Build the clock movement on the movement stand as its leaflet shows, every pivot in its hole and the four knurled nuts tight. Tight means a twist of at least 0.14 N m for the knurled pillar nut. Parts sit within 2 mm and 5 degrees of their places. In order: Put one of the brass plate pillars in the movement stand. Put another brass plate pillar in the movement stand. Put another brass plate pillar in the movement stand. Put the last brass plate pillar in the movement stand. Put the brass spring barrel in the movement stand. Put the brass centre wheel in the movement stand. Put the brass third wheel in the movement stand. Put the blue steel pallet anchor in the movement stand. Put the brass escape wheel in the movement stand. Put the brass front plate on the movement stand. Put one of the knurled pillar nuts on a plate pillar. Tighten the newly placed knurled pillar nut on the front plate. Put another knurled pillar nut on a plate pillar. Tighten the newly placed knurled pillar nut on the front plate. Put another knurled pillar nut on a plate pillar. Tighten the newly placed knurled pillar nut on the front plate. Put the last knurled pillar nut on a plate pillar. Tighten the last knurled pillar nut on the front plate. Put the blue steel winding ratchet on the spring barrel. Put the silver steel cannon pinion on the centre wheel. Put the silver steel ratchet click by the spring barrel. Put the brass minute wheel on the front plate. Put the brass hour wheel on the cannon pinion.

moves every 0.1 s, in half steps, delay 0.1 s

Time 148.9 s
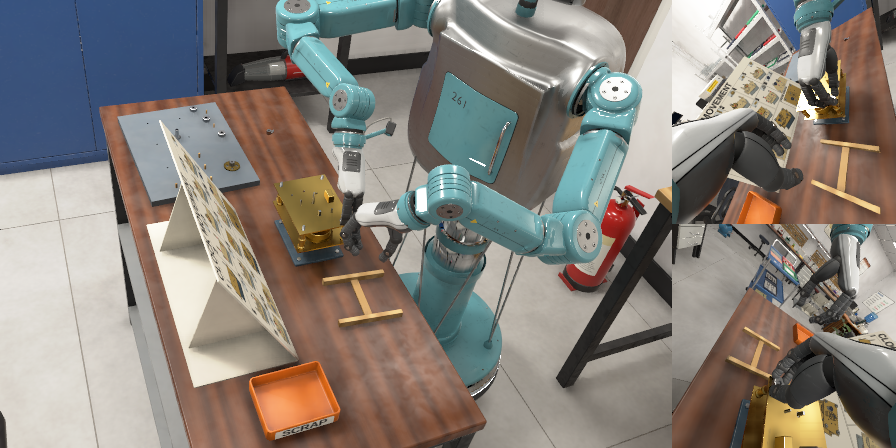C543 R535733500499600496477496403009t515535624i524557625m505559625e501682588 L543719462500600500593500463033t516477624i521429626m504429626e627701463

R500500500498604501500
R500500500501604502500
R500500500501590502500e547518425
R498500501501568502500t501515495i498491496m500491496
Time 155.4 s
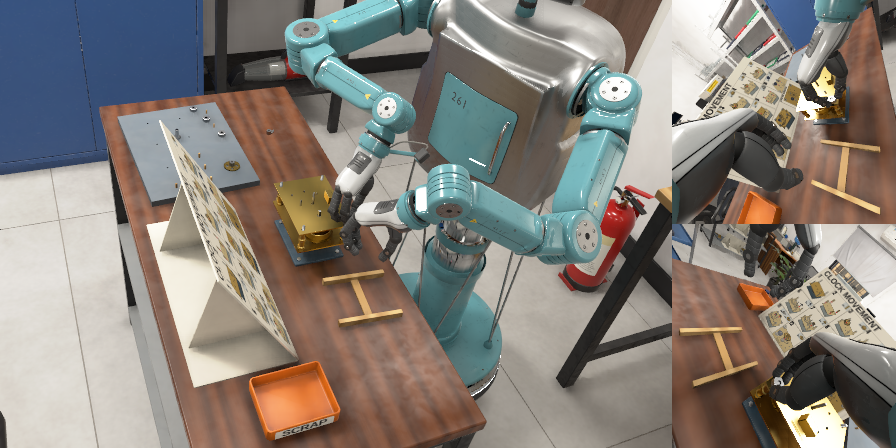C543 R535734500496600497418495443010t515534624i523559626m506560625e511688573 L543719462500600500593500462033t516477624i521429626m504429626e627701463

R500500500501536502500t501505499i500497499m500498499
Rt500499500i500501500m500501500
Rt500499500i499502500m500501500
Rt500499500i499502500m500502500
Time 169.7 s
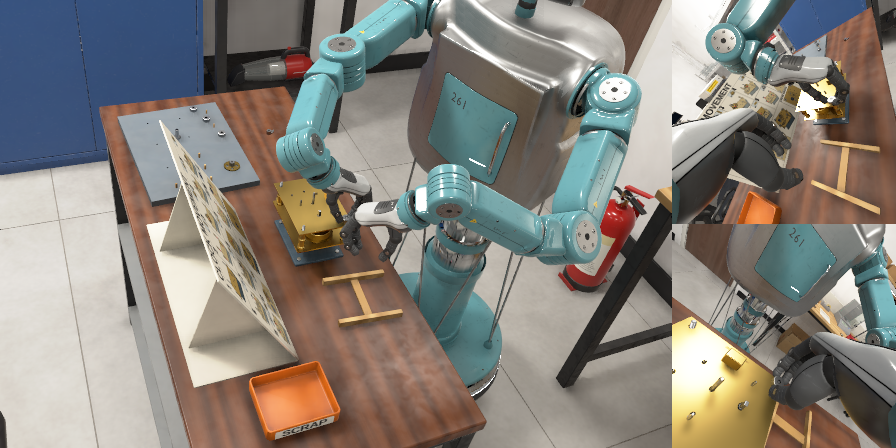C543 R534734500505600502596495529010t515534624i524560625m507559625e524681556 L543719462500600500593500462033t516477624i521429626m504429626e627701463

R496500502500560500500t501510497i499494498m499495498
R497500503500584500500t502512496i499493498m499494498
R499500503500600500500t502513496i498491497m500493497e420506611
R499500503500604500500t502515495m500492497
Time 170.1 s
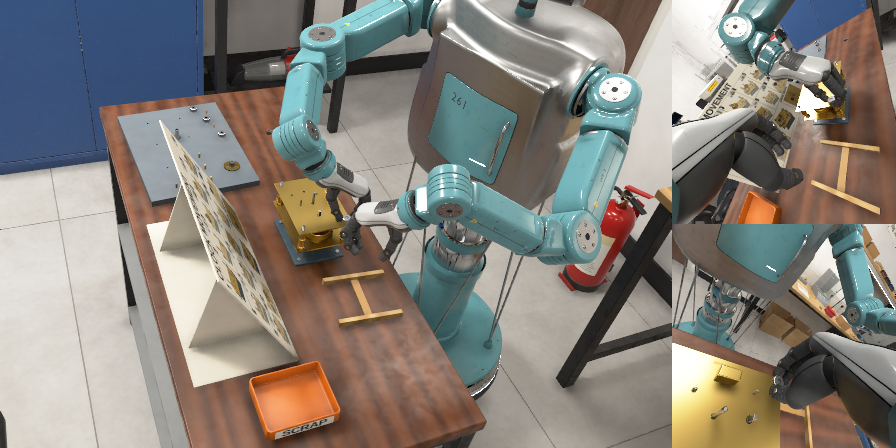C543 R534734500504600499598496481010t515535624i524561625m506559625e508682574 L543719462500600500593500462033t516477624i521429626m504429626e627701463

R499500503499598498500
R499500503497590499500e465464568
R499500503497584499500
R501500502497574499500
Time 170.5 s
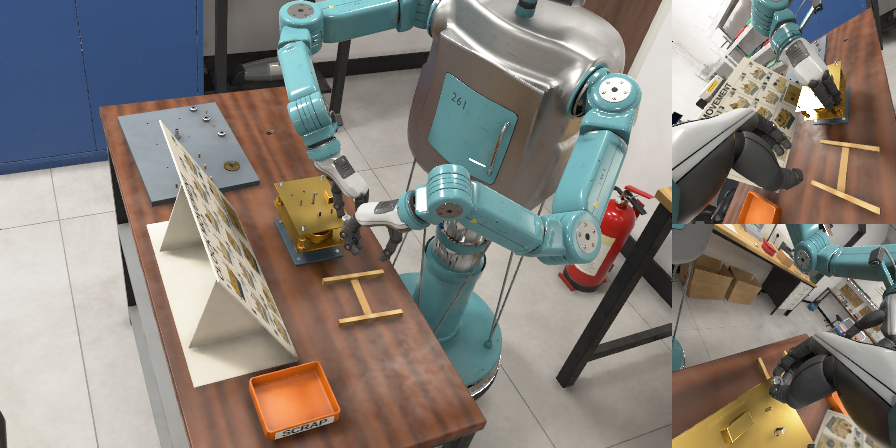C543 R534734500502600497564496423010t516535624i524561625m506559625e500675589 L543719462500600500593500462033t516477624i521429626m504429626e627701463

R500500500499566498500e495446509
R501500502500562500500
R503500501500566500500
R503502501500572500500
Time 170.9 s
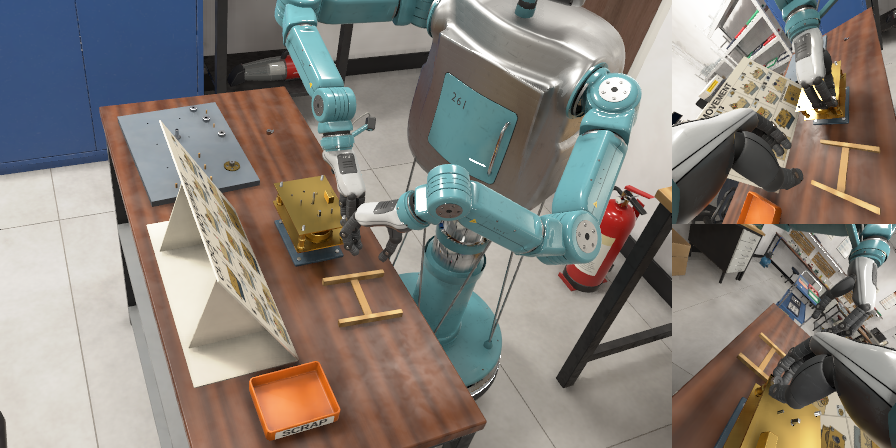C543 R534734500500600496514496401010t516535624i524561625m506559625e500668590 L543719462500600501593500462033t516477624i521429626m504429626e627701463

R502500499500578500500
R502500499500590500500
R502500499500600500500e528520437
R501500497498602501500
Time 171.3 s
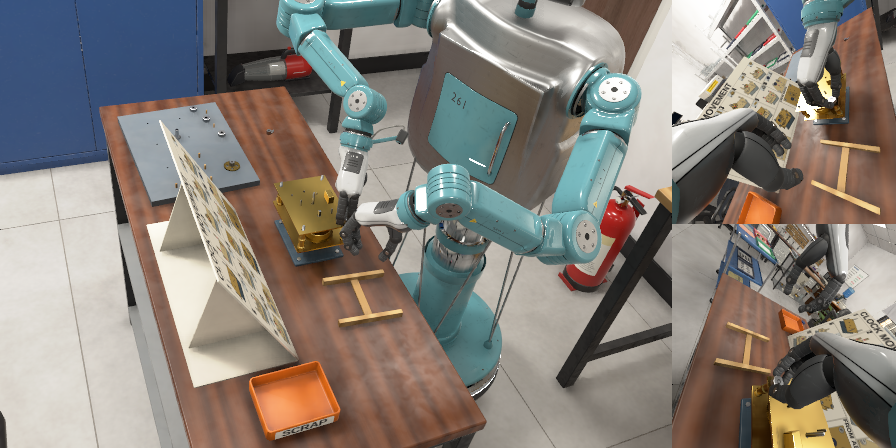C543 R534734500498600496452496412010t516535624i524561625m506558625e503673582 L543719462500600500593500462033t516477624i521429626m504429626e627701463

R501500497498598501500
R501500497500582500500e544514432
R501500497503558501500t501511496i499494498m500496498
R500500500503530501500t500503499i500498499m500499499
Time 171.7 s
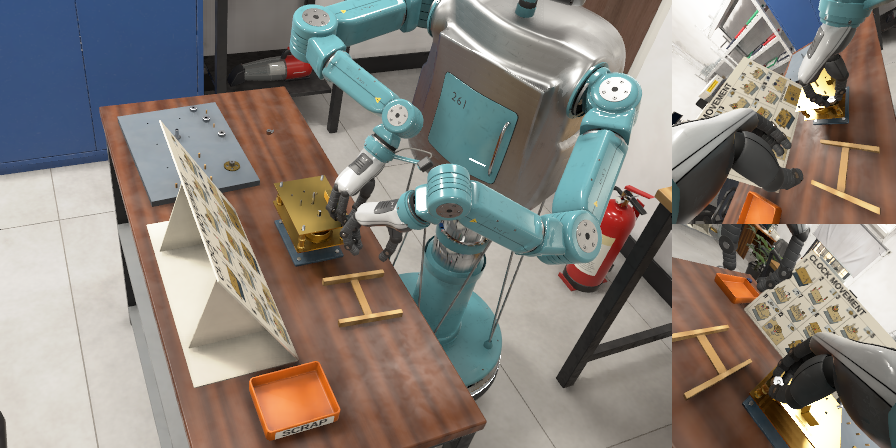C543 R535734500496600497414495450010t516534624i523560625m506558625e511676568 L543719462500600500593500462033t516477624i521429626m504429626e627701463

R500500500t501500500i500501500m500501500
R500500500500502500500t500499500i500502500m500501500
Rt500499500i500502500m500502500
Rt500498500i500503500m500503500
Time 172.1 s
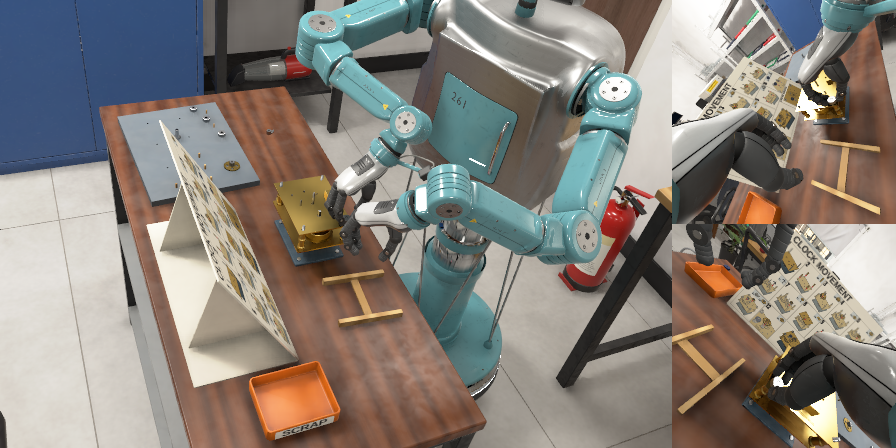C543 R534734500495600497410494457015t516531624i524562625m506560625e512676567 L543719462500600500593500462033t516477624i521429626m504429626e627701463

Rt500498500m500503500
hold
R500500500502496499500m500502500
R500500500502478499500m500502500
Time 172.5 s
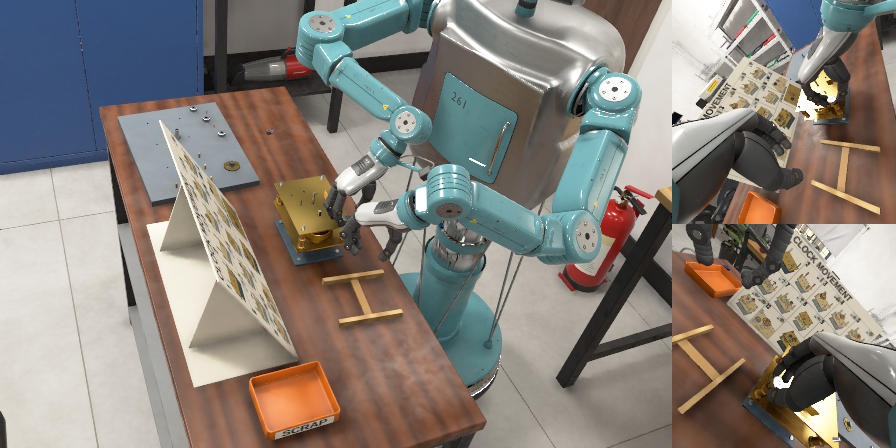C543 R534734500495600498410495456019t515529624i524564625m506563625e512676567 L543719462500600500593500462033t516477624i521429626m504429626e627701463

R498500501500454500500
R499502503500428500500e460484560
R499500503500408500500
R498498501500398500500e457480580
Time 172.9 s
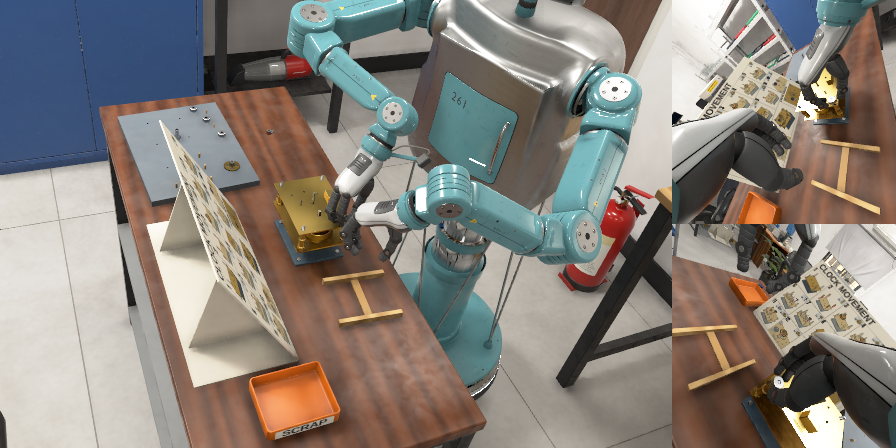C543 R534734500497600497441495419020t515529624i524564625m506564625e505673578 L543719462500600500593500462033t516477624i521429626m504429626e627701463

R496500502499400498500
R498500501499408498500e478472552
R496500502499418498500t497500500e490458528
R493498499499426498500
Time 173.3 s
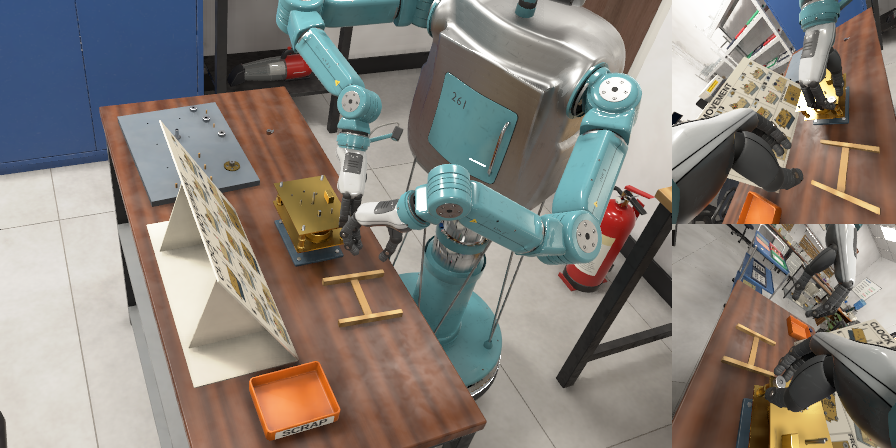C543 R535735501501600496511496401021t521528625i524564625m506565625e500667589 L543719462500600500593500463033t516477624i521429626m504429626e627701463

R490498497500436500500t493501499
R488498496498440501500t491501499
R487498495498440501500t488501499e499550503
R486498493498432501500t486500500e505586491
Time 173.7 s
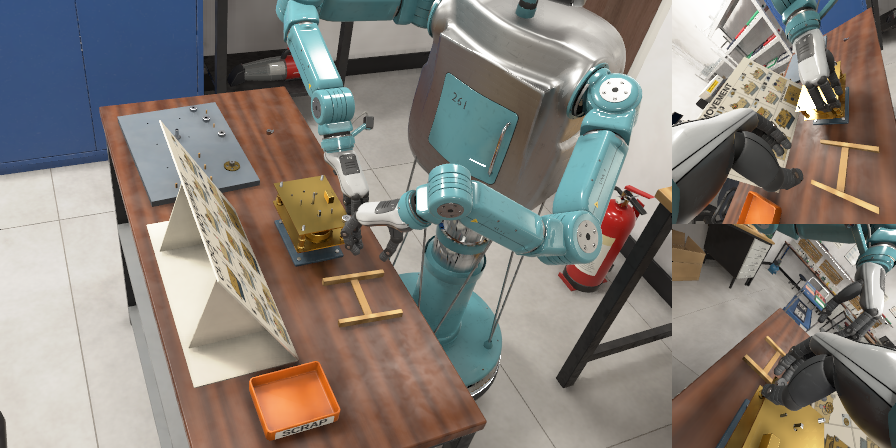C543 R535734501503600496553496415019t525530624i524564625m506565625e500669589 L543719462500600500593500463033t516477624i521429626m504429626e627701463

R484498493498420501500t485499500e516582472
R497504497501410497500
R502502499500402500500t500499500
R502502499500398500500t502499500
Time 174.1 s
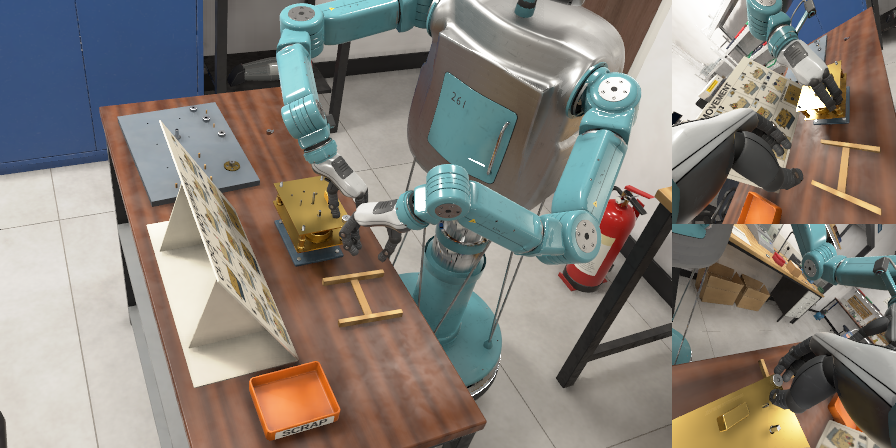C543 R533734500504600498594495466020t513529624i524565625m506565625e506682579 L543719462500600500593500463033t516477624i521429626m504429626e627701463

R501502497500396500500t502499501
R501502497500408500500t502503500i500495500m500496500
R504502498501428502500
R502502499503454503500t500504500i500495500m500495500
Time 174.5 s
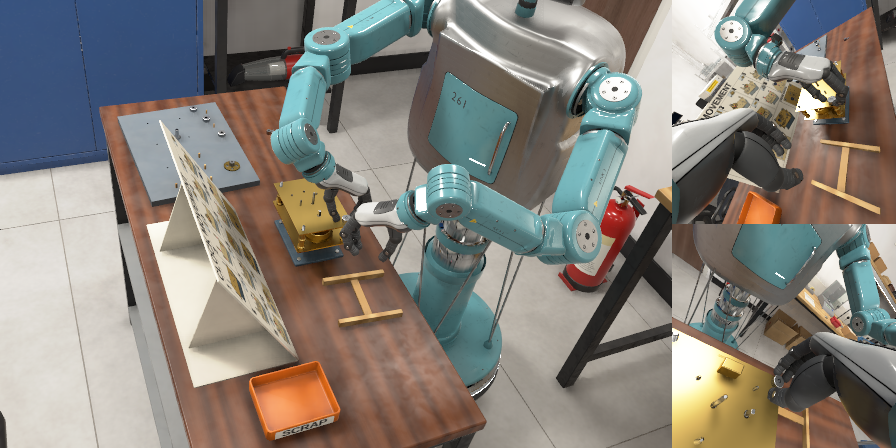C543 R534734500506600500597494525015t516532624i524561626m506562625e521681559 L543719462500600500593500463033t516477624i521429626m504429626e627701463

R500502500503480503500i500501500m501500500
R498500501501494502500t500498500i500499500m501500500
R498502501t500505499i499495499m500497499
Rt501511496i499491497m499493497
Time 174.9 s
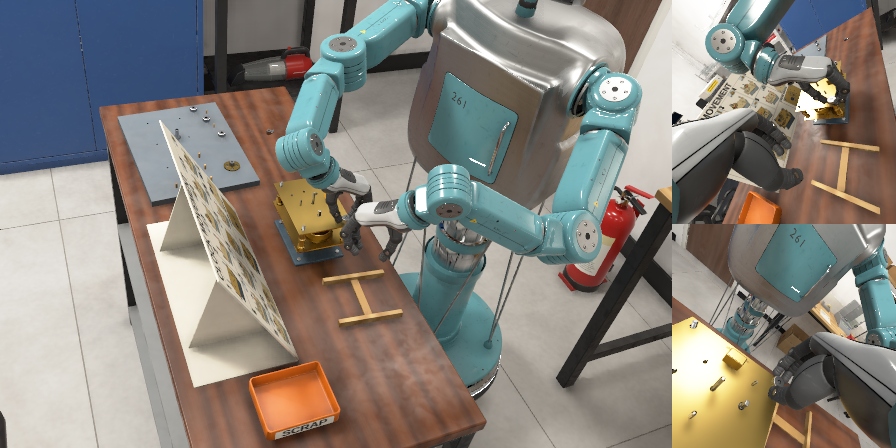C543 R534734500505600501595495530013t515533624i524560626m507561625e525680555 L543719462500600500593500462033t516477624i521429626m504429626e627701463

Rt501517494i498490496m499491496
R499500498500512500500t501515495
R500500500500532500500t501512496i498492497m500493497e457500537
R500500500500558500500t501514495i499491497m499492497
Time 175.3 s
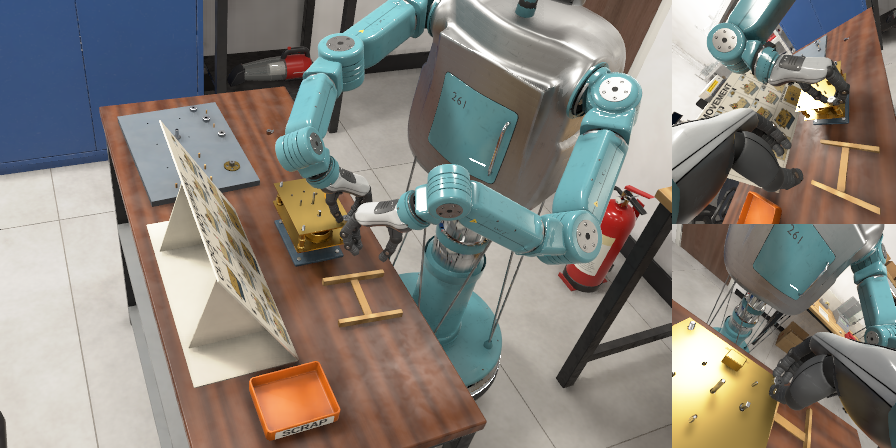C543 R534734500505600501598495520011t515534623i524559625m507560625e521681558 L543719462500600500593500462033t516477624i521429626m504429626e627701463

R498500501500582500500t501515495m499491497
R498500501500598500500e421506608
R501500502499604498500i498491497
R501498502497600499500
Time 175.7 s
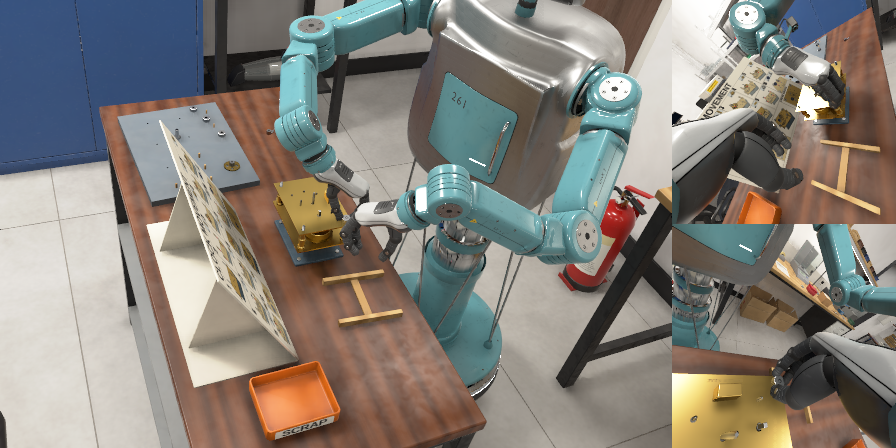C543 R534734500503600498586496448008t514536623i525559625m506559625e506681578 L543719462500600500593500462033t516477624i521429626m504429626e627701463

R500498500497592499500e462464572
R500500500499584498500
R500500500499574498500e486444529
R500500500497568499500e495442513
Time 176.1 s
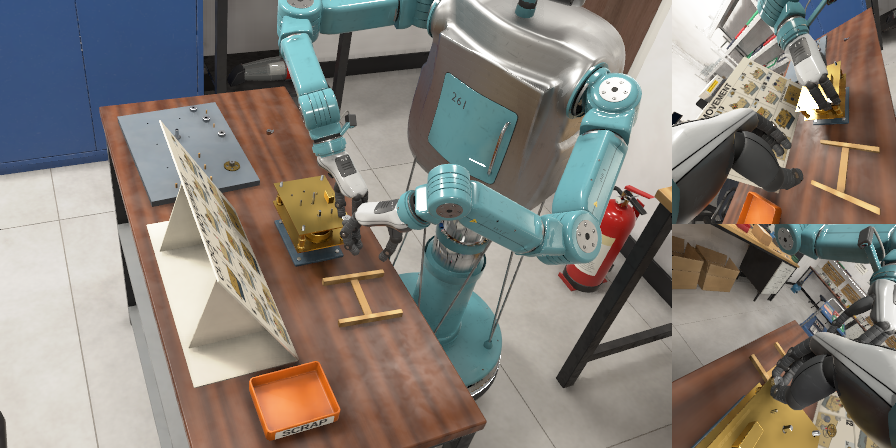C543 R534734500501600497548496412008t514535623i525559625m506559625e500673589 L543719462500600500593500462033t516477624i521429626m504429626e627701463

R500500500497564499500
R502500499499566498500t504514495i497491497
R502500499501572497500
R502500499500576500500e508518477
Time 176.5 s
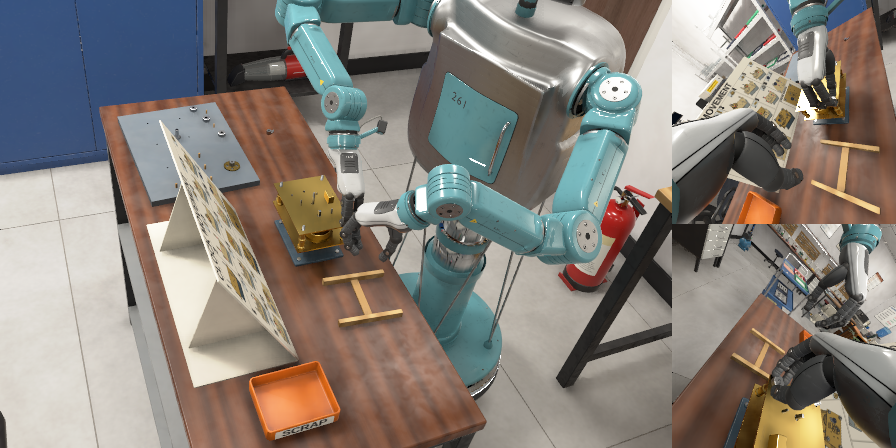C543 R534734500500600496494496400008t514535623i524559625m506559625e500669589 L543719462500600500593500463033t516477624i521429626m504429626e627701463

R501500497498586501500
R501500497498598501500e525518440
R501500497500604500500
R501500497500600500500
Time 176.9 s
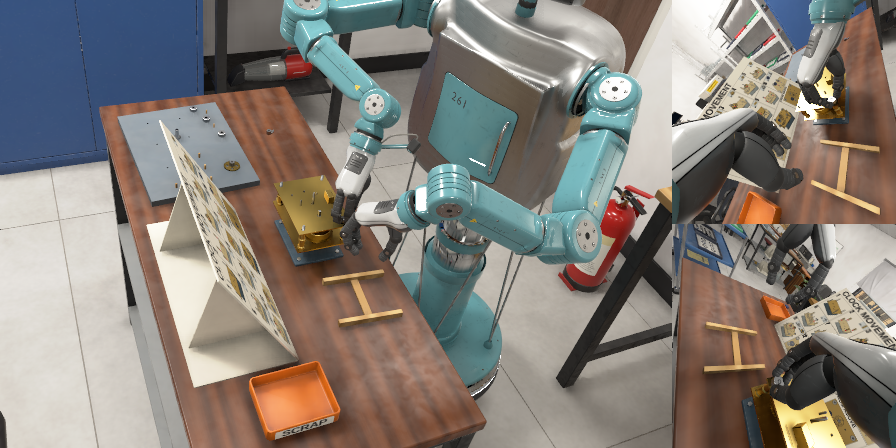C543 R535734500497600496438495422009t515535623i524558625m506558625e505673577 L543719462500600500593500462033t516477624i521429626m504429626e627701463

R499498498500582500500e543518435
R499498498500560500500t502512497i498493498m500495498
R499498498500532500500t501504499i499498499m500498499
R500500500501512502500t501500500i500501500m500501500
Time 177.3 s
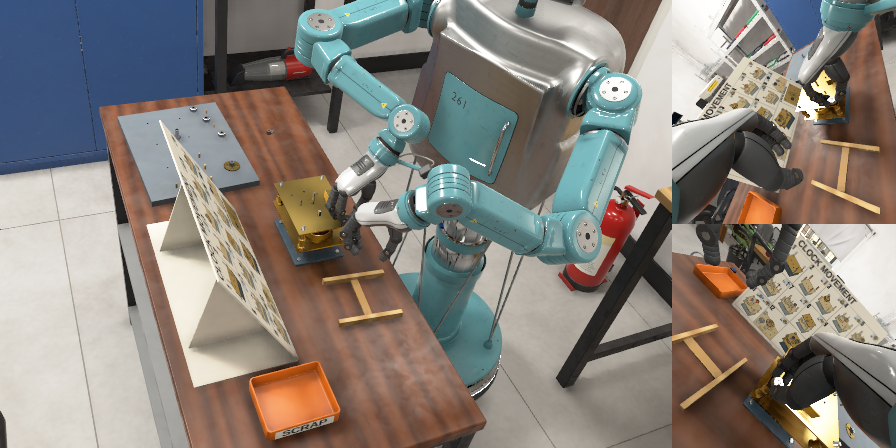C543 R535734500496600498410495456010t514534624i524558625m506558625e512676567 L543719462500600500593500462033t516477624i521429626m504429626e627701463

Rt501499500i500502500m500502500
R500500500t501499500i500502500m500502500
Rt500498500i500502500m500502500
Ri500503500m500503500
Rt500498499i500502500m500502500
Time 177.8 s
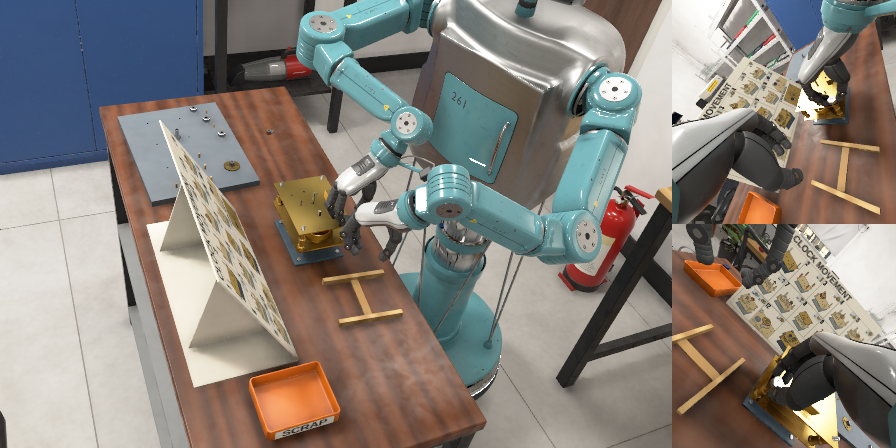C543 R535734500495600498410495458016t515531624i524562625m506562625e513676567 L543719462500600500593500462033t516477624i521429626m504429626e627701463

Rt500499500i500502500m500503500
hold
R500500500500496500500t500499501i500501500m501502500
R500500500500478500500i500501500
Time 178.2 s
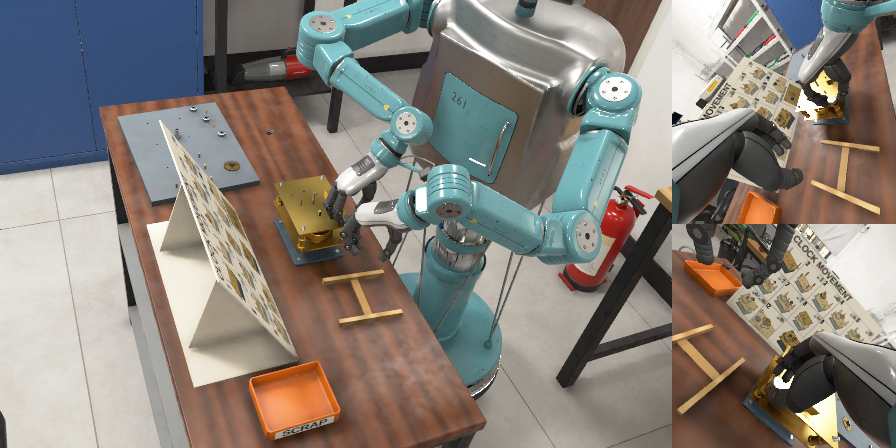C543 R535734500495600498410495457019t515530624i524564625m506564625e512676567 L543719462500600500593500462033t516477624i521429626m504429626e627701463

R498500501499458498500e473484535
R499500503499432498500
R499500503500412500500
R499500503500402500500e458482578
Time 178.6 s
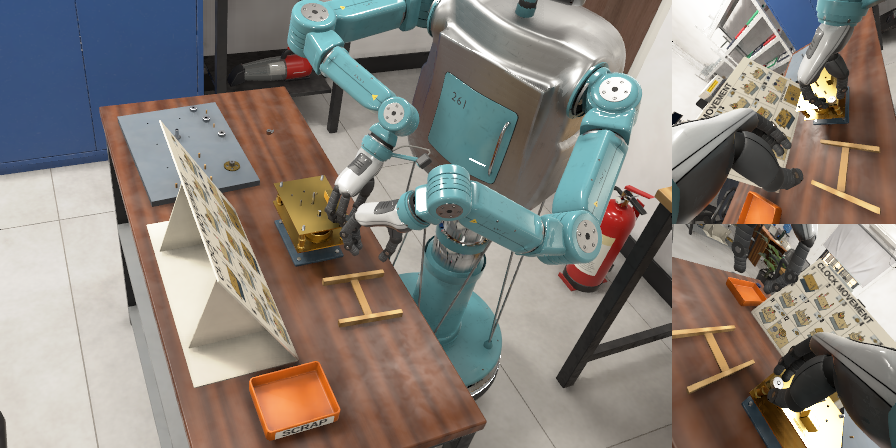C543 R534734500497600496439495421021t515529624i524564625m507565625e505673577 L543719462500600500593500462033t516477624i521429626m504429626e627701463

R498500501500400500500
R498500501499406498500
R496500500499414498500e488462533
R494500500499424498500
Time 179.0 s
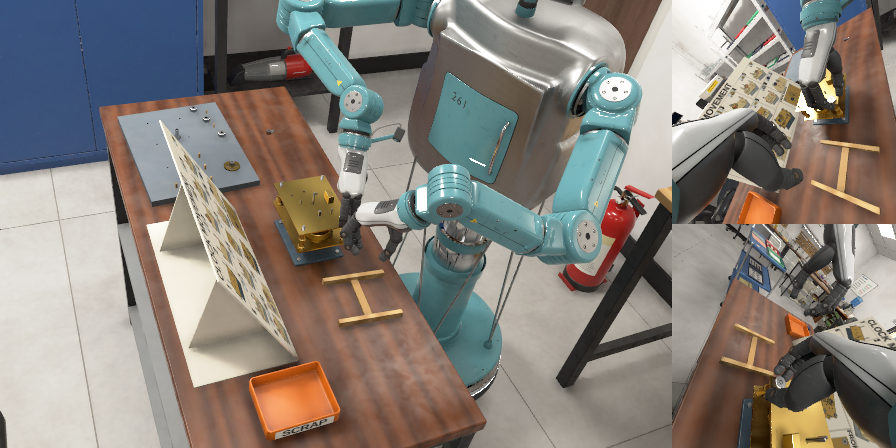C543 R535735501500600496502496400022t519528625i524564625m507565625e500668588 L543719462500600500593500463033t516477624i521429626m504429626e627701463

R490498497500434500500t495501499
R490498496498440501500t492501499
R489498494498438501500t488501499e499550498
R487498495498430501500t487501500e503590497
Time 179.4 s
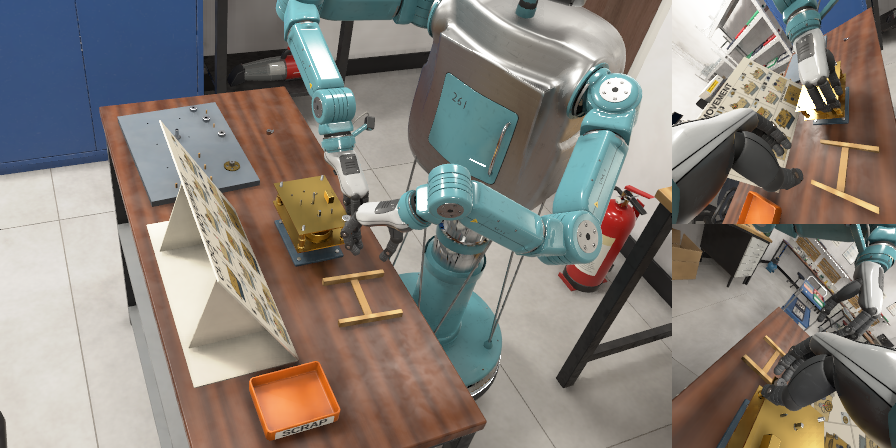C543 R536734501502600496547496412021t526529624i524564625m507565625e500668589 L543719462500600500593500463033t516477624i521429626m504429626e627701463

R485498495498422501500t483500500e515596479
R490500496499426498500t490503500i500495500m500495500e523566462
R502502499501438497500t501504500
R504500500500460500500t503504500i499500500m500495500
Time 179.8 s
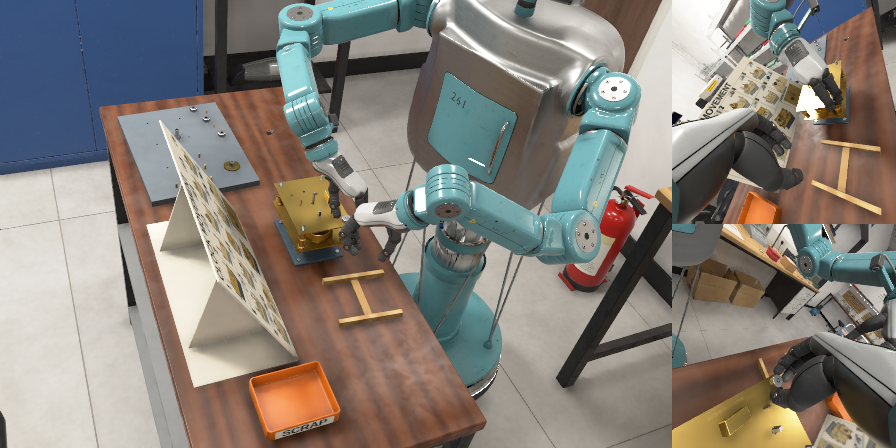C543 R534734500505600497584494446015t513532624i524562626m507562625e504682582 L543719462500600500593500463033t516477624i521429626m504429626e627701463

R502500499500482500500t502504500i499502500m500495500
Rt501500500i500498500m500499500
Rt501505498i500494499m500498498
Rt501509497i499492498m499496497
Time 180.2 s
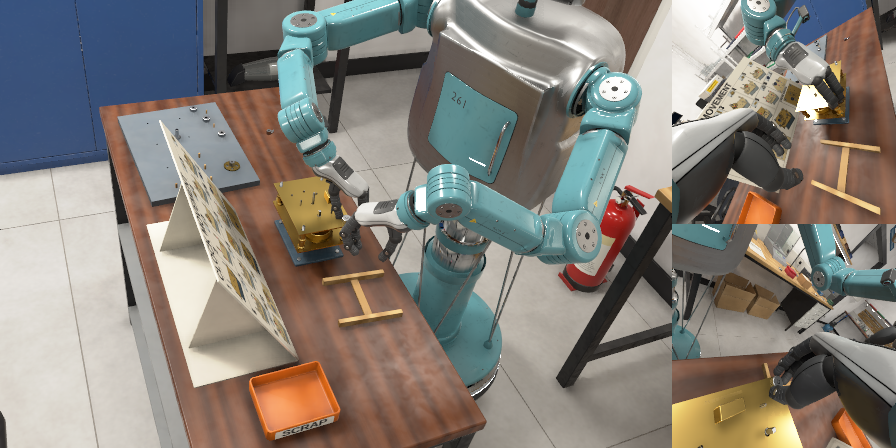C543 R534734500505600497588494453012t515534624i524561625m507560625e505683580 L543719462500600500593500462033t516477624i521429626m504429626e627701463

Ri499495498
R500500500500504500500t501511496i499495498m500495498
R500500500500522500500t501511497
R501500502500544500500
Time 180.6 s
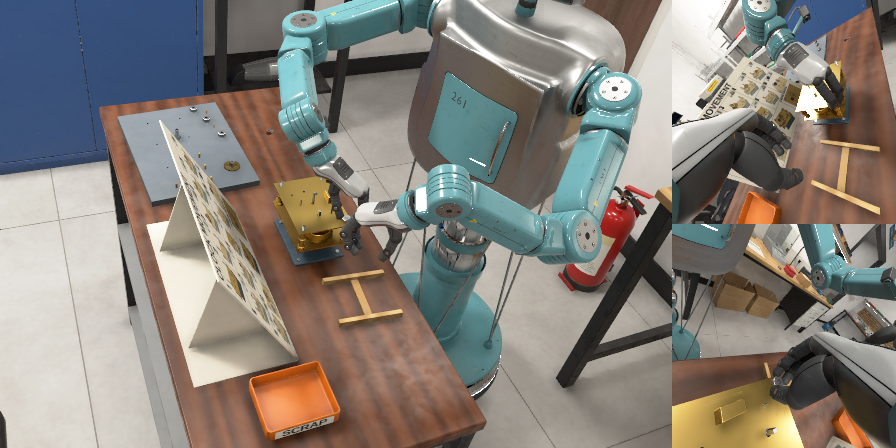C543 R534734500504600497582495443010t514535624i524560625m507559624e504683582 L543719462500600500593500462033t516477624i521429626m504429626e627701463

R501500502501562502500
R501500502501574502500t502511496i499494498e477466544
R501500502500578500500t502513496m499494498
R501500502499574498500t503515495i498492498m499493497e489476526
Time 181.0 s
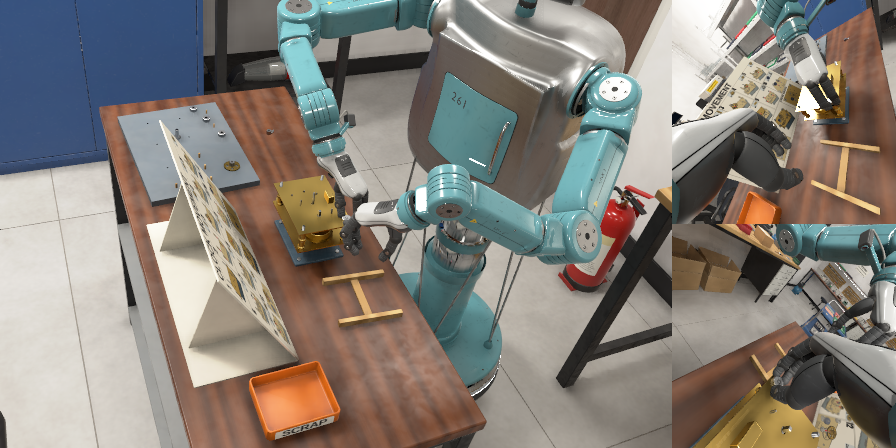C543 R534734500501600496549496413009t514535623i524560625m506559625e500677590 L543719462500600501593500462033t516477624i521429626m504429626e627701463

R501500502499572498500
R503502501500578500500t502515495i498491498m500492497
R502502499500584500500i498491497
R502500499500590500500
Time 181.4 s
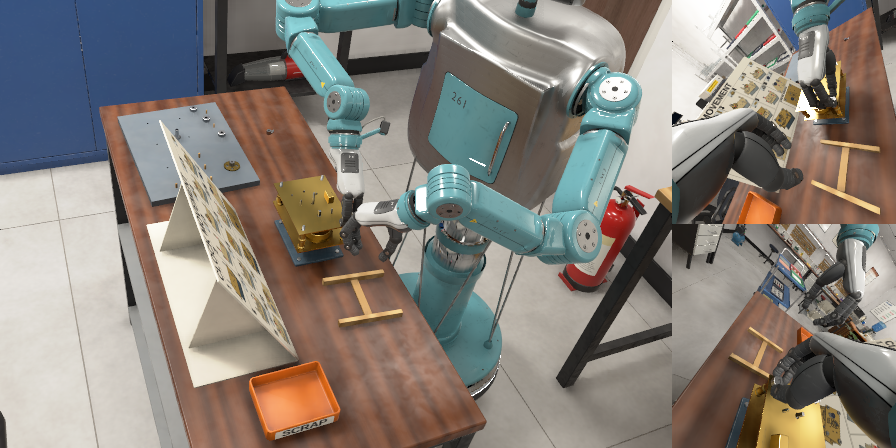C543 R534734500499600496495496400009t514536623i524560626m506559625e500677590 L543719462500600500593500463033t516477624i521429626m504429626e627701463

R502500499500596500500
R501500497500600500500e533522428
R501500497500602500500
R499500498501592502500
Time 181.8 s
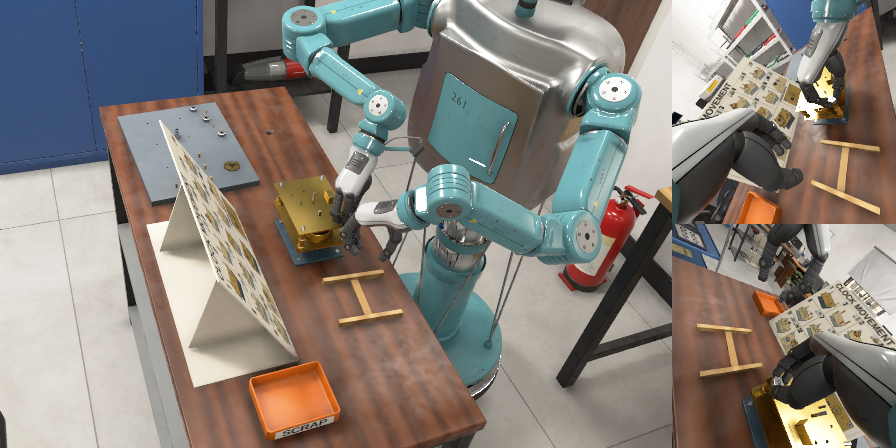C543 R535734500497600496431495428009t513535624i524559625m506559625e506683577 L543719462500600500593500462033t516477624i521429626m504429626e627701463

R500500500501572502500
R500500500501546502500t502508498i499496499m500496499e531506459
R500500500503522501500t501500500i500501500m500499500
Rt501499500m500501500
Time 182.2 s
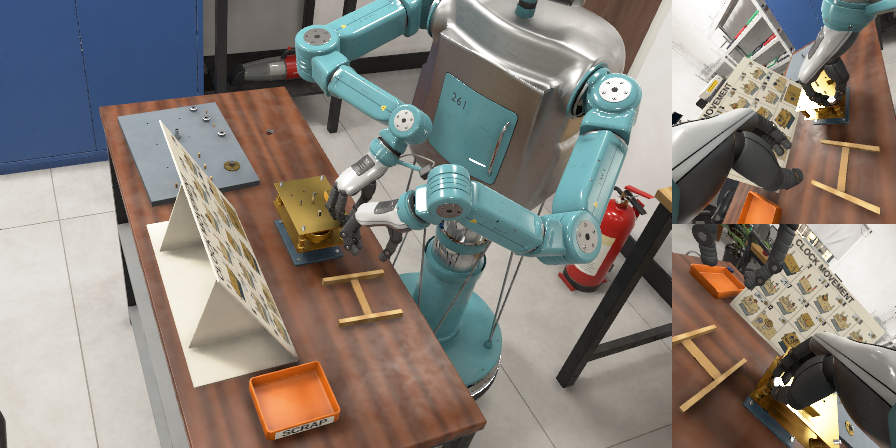C543 R535734500495600498410495457011t512534624i524560625m507560626e513685568 L543719462500600500593500462033t516477624i521429626m504429626e627701463

Rt501499500i500502500
Rt501499500i500502500m500502500
Rt501498500i500503500m500503500
Rt501497500
hold
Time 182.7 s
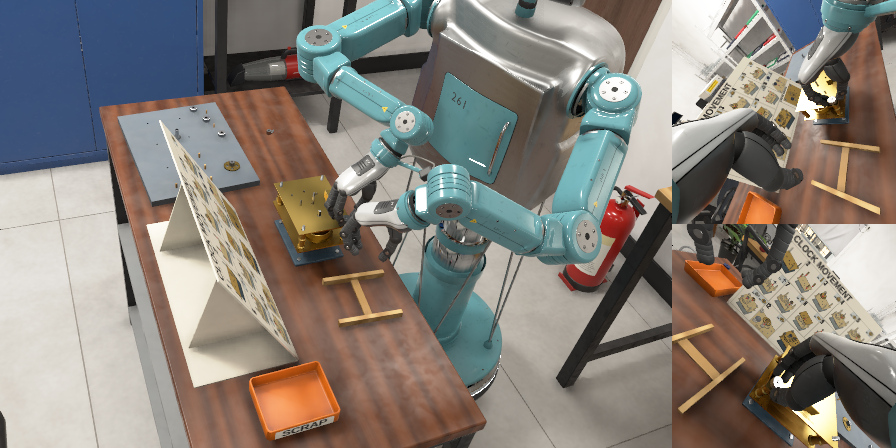C543 R535734500495600498410495457017t513531624i524564625m507563626e513685568 L543719462500600500593500462033t516477624i521429626m504429626e627701463

Rt501498500i500501500m500502500
Rt502499500
R500500500500490500500
R498500501500472500500
R498500501499448498500
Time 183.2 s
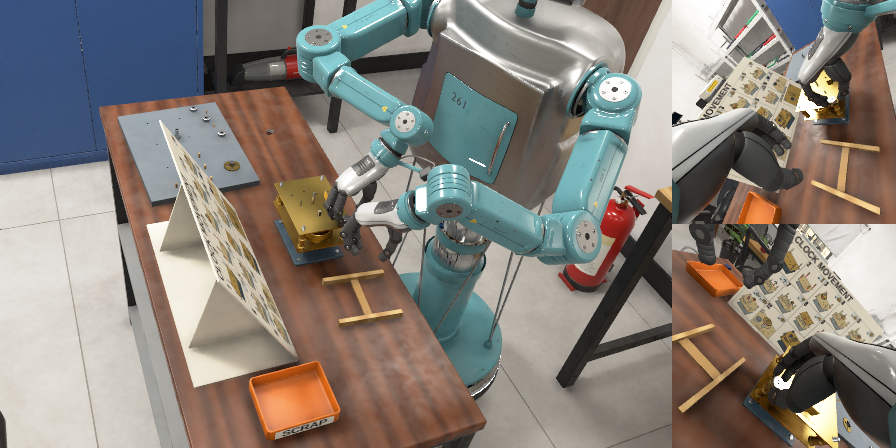C543 R535734500495600498412495452021t514529624i524565625m507565626e511684570 L543719462500600500593500462033t516477624i521429626m504429626e627701463

R498500501499424498500e457482563
R499500503500410500500
R497500503500406500500
R497500503499406498500e469476567
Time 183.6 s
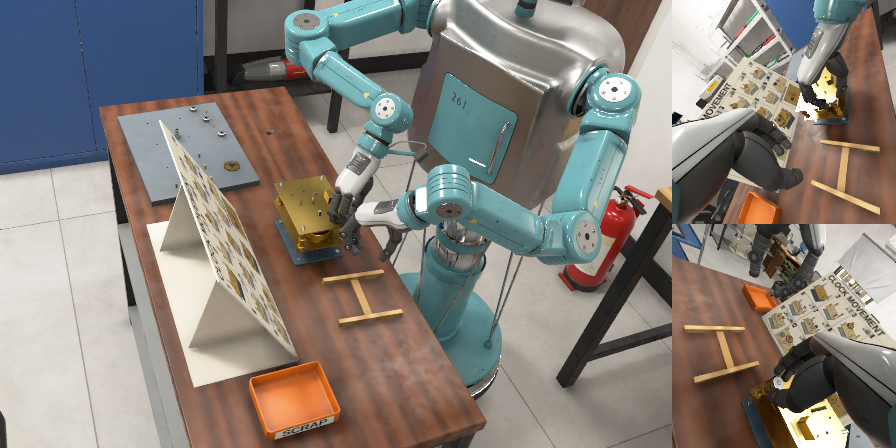C543 R535734500497600496451495413021t515529624i524565625m507565626e503681584 L543719462500600500593500462033t516477624i521429626m504429626e627701463

R498500501499406498500
R498500501499410498500e486460529
R496502500499420498500
R495500498499428498500t500499501
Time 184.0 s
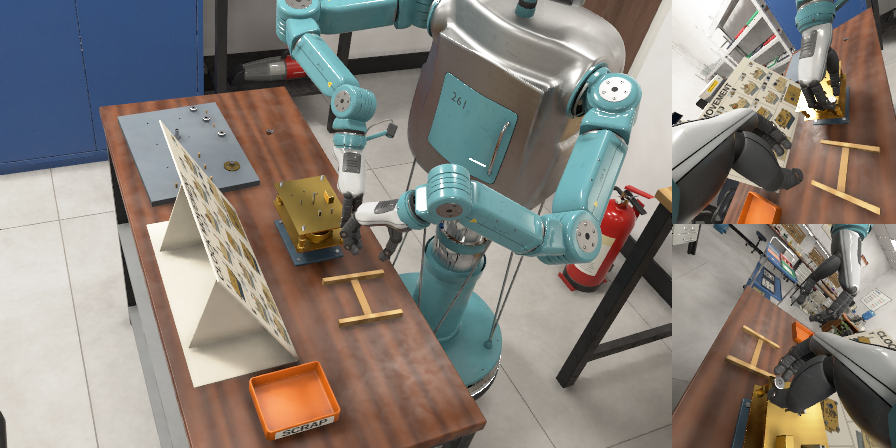C543 R534734501500600496515496401020t515530624i524565625m507565626e499674591 L543719462500600500593500463033t516477624i521429626m504429626e627701463

R495500498500430500500
R497500497500430500500t499498501e510542483
R499502498499432498500t499503500i500496500m500495500e515560474
R500502500499438498500t500506500i500495500m500494500
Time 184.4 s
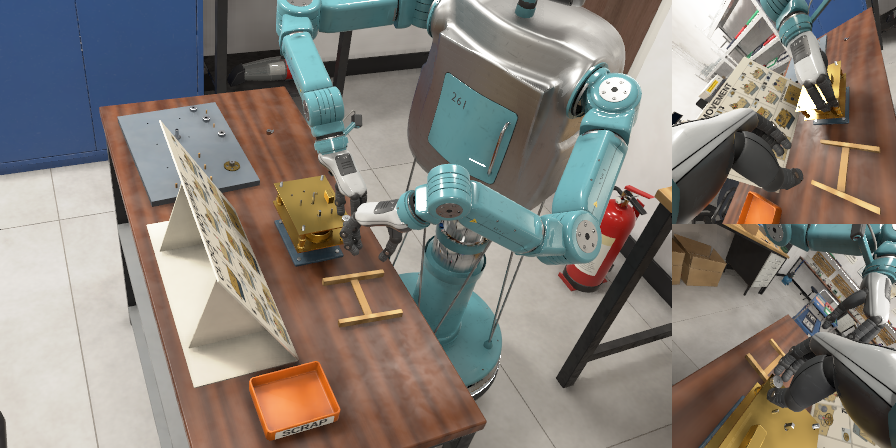C543 R534734500502600497561496421021t515529625i524564625m507565626e501680588 L543719462500600500593500463033t516477624i521429626m504429626e627701463

R500502500499452498500t500506500i500495500m500494500
R500502500500474500500t500505500i500499500m500499500
Rt500505498i499497499m499497498
Rt500512496i499494498m499494497
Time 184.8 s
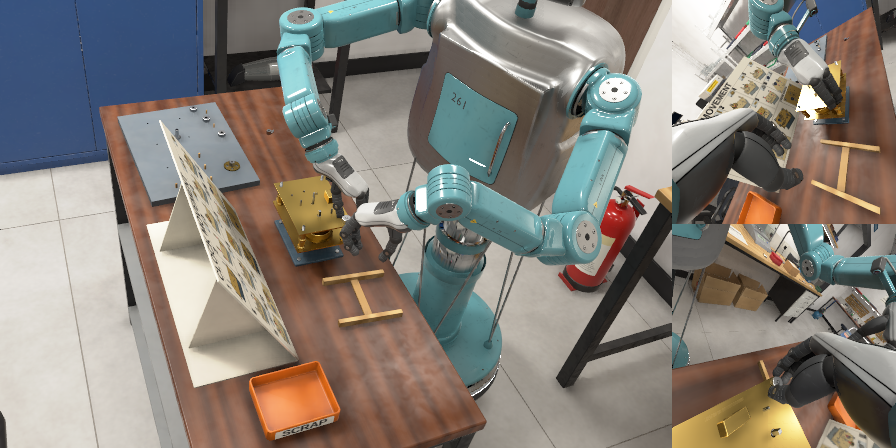C543 R534734500505600497581495441012t516534625i524561626m506561626e503683584 L543719462500600500593500462033t516477624i521429626m504429626e627701463

R500502500t501517493i498491496m499490495
Rt501514494i499492497m500492496
Rt501516494i499491497m500492496
R500500500500504500500
R500500500500518500500
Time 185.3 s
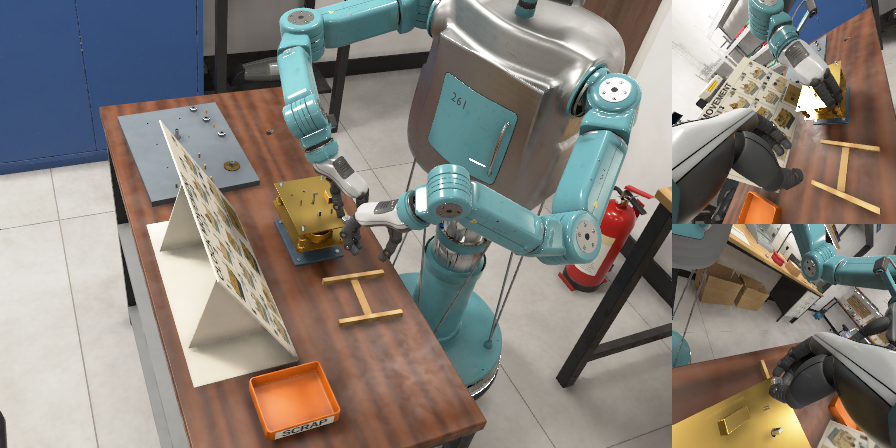C543 R534734500504600497579495439009t516535624i524559625m506559625e503683584 L543719462500600500593500462033t516477624i521429626m504429626e627701463

R501500502498534501500
R501500502501552502500
R501500502500564500500t502517494m500492497
R500500500500568500500t503518493i497492497m500491496
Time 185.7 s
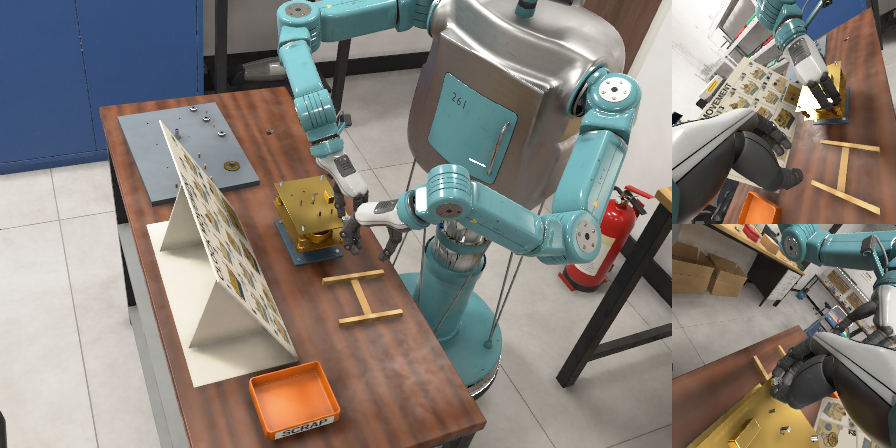C543 R534734500502600496550495413008t513536623i525558625m506560625e500680590 L543719462500600500593500462033t516477624i521429626m504429626e627701463

R500500500500570500500t504516495m500492497
R500500500500570500500t505516494m499491496
R500500500499572498500
R500500500499572498500t507516494
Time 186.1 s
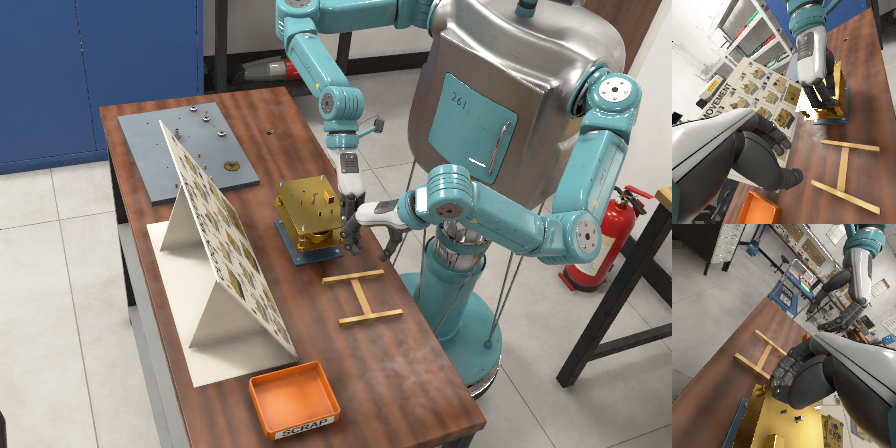C543 R535734501500600496508496400008t512536623i524558625m506560625e500678591 L543719462500600500593500463033t516477624i521429626m504429626e627701463

R497500499498572501500e511514474
R497500499498572501500t508517494i498492497m500489495
R497500499500568500500t508520492i498490496m500488494
R497500499500556500500t509523491i498489496m500487494
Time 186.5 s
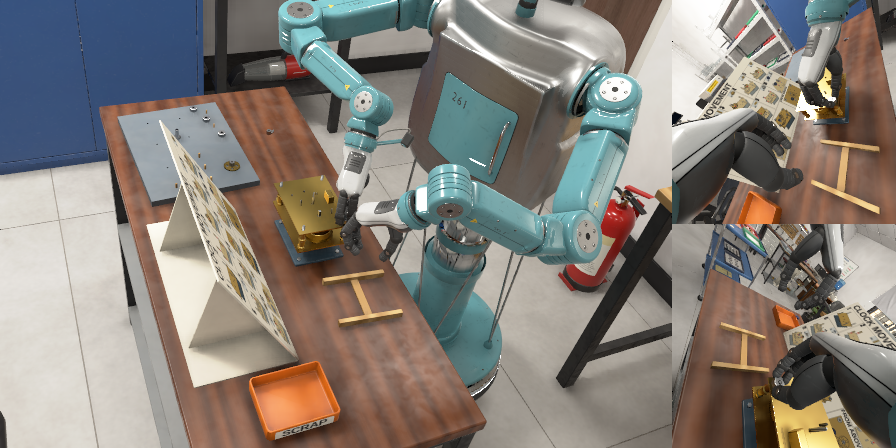C543 R535734500498600495454495411008t510536623i524558624m506560625e503681585 L543719462500600500593500463033t516477624i521429626m504429626e627701463

R496500500500540500500m499486494
R496498502500520500500t511523490
Rt513524490m499486493
Rt511521492m500493497
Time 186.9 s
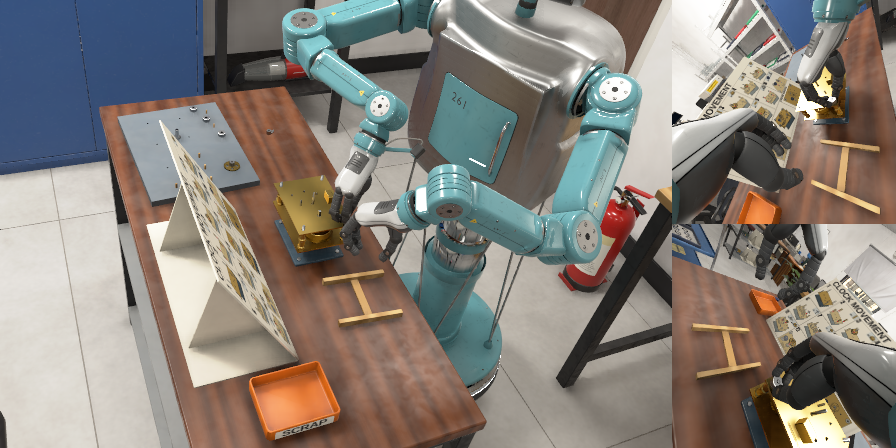C543 R534734501497600496443495418006t512537623i525560625m506555623e504683581 L543719462500600500593500462033t516477624i521429626m504429626e627701463

Rt510523490i496486494
Rt506516494i497490496m500496498
Rt501504499i500498499m500499499
Rt500499500i501500500m500501500
Rt500499500i500501500m500501500
Rt501499500i500502500m500502500
R504500498t501498500i500503500m500502500
Rt502494500i500506500m500508500
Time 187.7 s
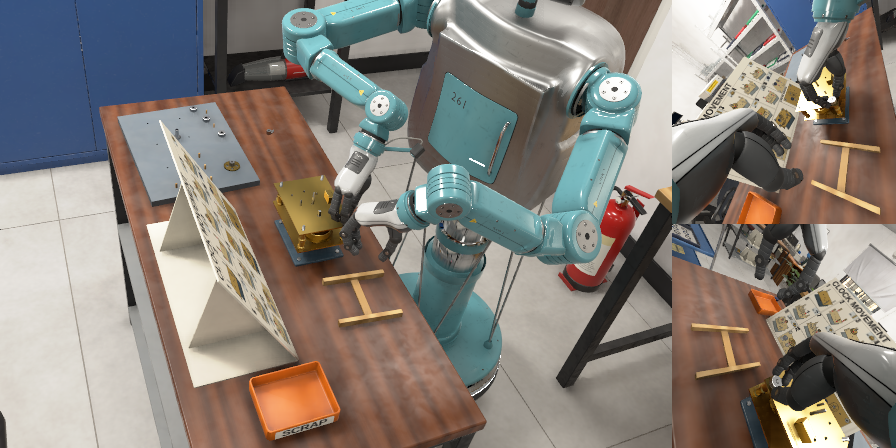C543 R534734500497600496443495418012t512533624i525563625m506558624e504683581 L543719462500600500593500462033t516477624i521429626m504429626e627701463

Rt503493500i499504500m500510501
Rm501510501
Rt501498501m500504501
Rm500500501
